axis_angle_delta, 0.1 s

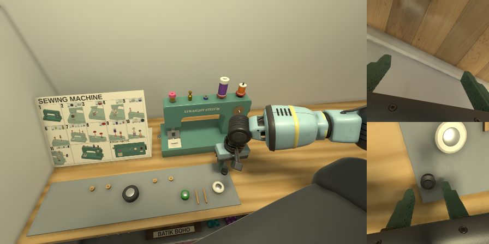R 408 -320 827, 0 0 -100, 24 97 1, 43. L 46 355 372, 3 12 -99, -100 1 -3, 110. Base. Head -22 43. Camera 152 -31 1389, 68 -27 -68, -38 -93 0

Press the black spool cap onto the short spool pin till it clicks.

right position: 0.0 0.0 0.0; rotation: -0.90 0.42 -0.08 0.4
left position: 0.0 0.0 0.0
base: 0.0 0.0 0.0
